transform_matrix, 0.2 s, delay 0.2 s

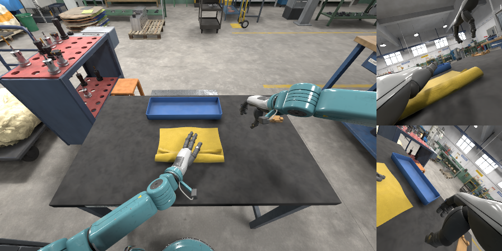R 560 -230 933, 10 2 -99, 95 29 10, 56, tips 15 11 125, 21 82 126, 4 82 125. L 454 -24 797, 40 -45 -79, -89 3 -46, 30, tips 55 -104 74, 27 -143 97, 5 -153 102. Base. Head 1 49. Camera 148 1 1357, 66 1 -75, 1 -100 0
right matrix: -0.293 0.951 0.098 0.560 0.956 0.293 0.023 -0.230 -0.007 0.101 -0.995 0.933; gripper: 0.056; thumb: 0.015 0.011 0.125; index: 0.021 0.082 0.126; middle: 0.004 0.082 0.125
left matrix: -0.231 -0.885 0.403 0.454 -0.890 0.026 -0.454 -0.024 0.392 -0.464 -0.794 0.797; gripper: 0.030; thumb: 0.055 -0.104 0.074; index: 0.027 -0.143 0.097; middle: 0.005 -0.153 0.102
base: 0.000 0.000 0.000
head: 0.012 0.850

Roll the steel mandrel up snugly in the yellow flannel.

right matrix: -0.293 0.951 0.099 0.560 0.956 0.292 0.022 -0.230 -0.008 0.101 -0.995 0.933; thumb: 0.015 0.012 0.125
left matrix: -0.232 -0.885 0.404 0.413 -0.890 0.025 -0.455 -0.025 0.393 -0.465 -0.794 0.800; middle: 0.004 -0.153 0.102
head: 0.014 0.849
